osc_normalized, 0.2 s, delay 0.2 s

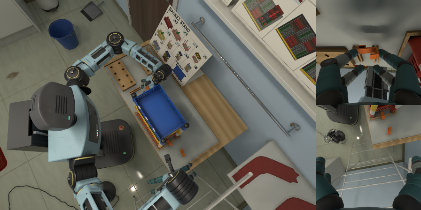R 437 -310 337, 0 0 -100, 98 17 0, 112, tips 19 -86 119, 19 86 119, -19 87 118, -19 -86 119. L 413 195 74, -45 2 -89, 23 -96 -14, 36, tips 19 24 131, 19 -28 132, -19 -16 129, -19 18 129. Base. Camera 365 -226 1066, 10 29 -95, 98 -19 4

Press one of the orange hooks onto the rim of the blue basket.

[0.000, 0.000, 0.000, 0.000, 0.000, 0.000, -1.00, 0.000, 0.000, 0.000, 0.000, 0.000, 0.000, 0.000, 0.000, 0.000, 0.000, 0.000, 0.000, 0.002, 0.000, -0.053, 0.000, 0.000, 0.000, 0.61, 0.000, 0.007, 0.001, 0.000, -0.007, 0.000, 0.000, -0.017, 0.004, 0.000, 0.011, 0.004, 0.000, 0.000, 0.000]
